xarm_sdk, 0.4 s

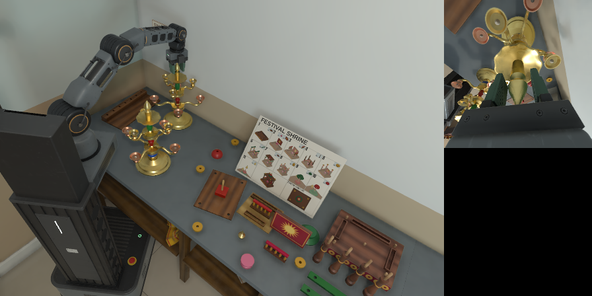R 567 -310 1099, 0 0 -100, 64 -77 -1, 44. Base. Camera -755 -570 1879, 71 -1 -70, 8 -99 9
arm.set_servo_cartesian([566.9, -309.7, 1099.0, -179.7, 0.1, 39.7])
arm.set_gripper_position(402)
base.move(0.0, 0.0, 0.0)

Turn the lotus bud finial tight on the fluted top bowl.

arm.set_servo_cartesian([566.9, -309.8, 1098.7, -179.9, 0.1, 39.7])
arm.set_gripper_position(41)
